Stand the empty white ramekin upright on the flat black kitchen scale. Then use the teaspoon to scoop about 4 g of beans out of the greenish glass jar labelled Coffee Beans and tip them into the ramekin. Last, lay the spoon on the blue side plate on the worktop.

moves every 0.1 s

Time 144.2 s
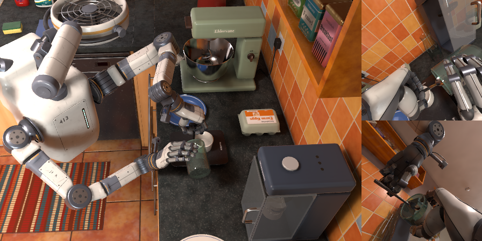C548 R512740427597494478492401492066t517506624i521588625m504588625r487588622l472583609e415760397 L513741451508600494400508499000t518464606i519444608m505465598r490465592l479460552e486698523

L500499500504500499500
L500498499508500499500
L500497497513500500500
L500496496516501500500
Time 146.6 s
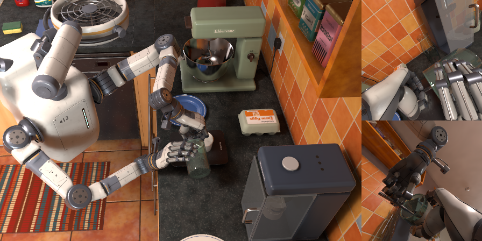C548 R512740427597494478492401492066t517506624i521588625m504588625r487588622l472583609e415760397 L513745447509599490400508497000t518464606i519444608m505465598r490465592l479460552e487697518

L498498516
L499498513
L499499509501501500500
L499500505
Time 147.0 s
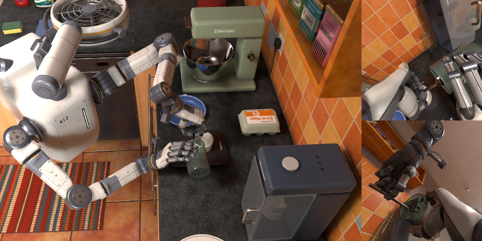C548 R512740427597494478492401492066t517506624i521588625m504588625r487588622l472583609e415760397 L513744452508599491400508499000t518464606i519444608m505465598r490465592l479460552e486700524

L500500503
hold
hold
hold
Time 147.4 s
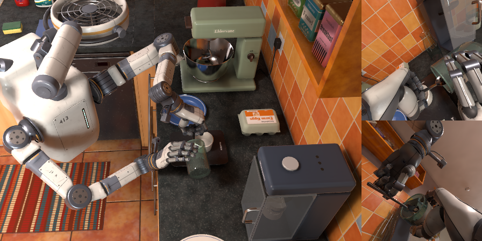C548 R512740427597494478492401492066t517506624i521588625m504588625r487588622l472583609e415760397 L513744452508599491400508499000t518464606i519444608m505465598r490465592l479460552e486701525

hold
hold
L499500501
L500500504
L500500508499500499500
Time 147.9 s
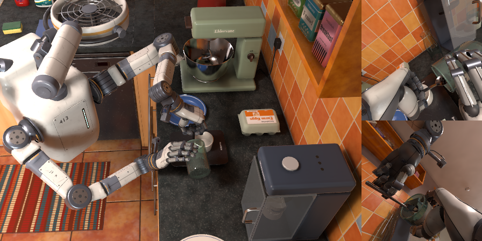C548 R512740427597494478492401492066t517506624i521588625m504588625r487588622l472583609e415760397 L513744453508599491400508499000t518464606i519444608m505465598r490465592l479460552e485701526

L500500511
L501501514500501499500
L503502516500502499500
L507504518500505500500
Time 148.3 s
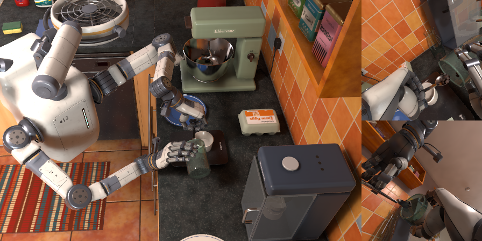C548 R512740427597494478492401492066t517506624i521588625m504588625r487588622l472583609e415760397 L514745460509599490400509501000t518464606i519444608m505465598r490465592l479460552e483706532

L510505518501508500500
L513508517501510499500
L516510515500512499500
L518511515500514500500
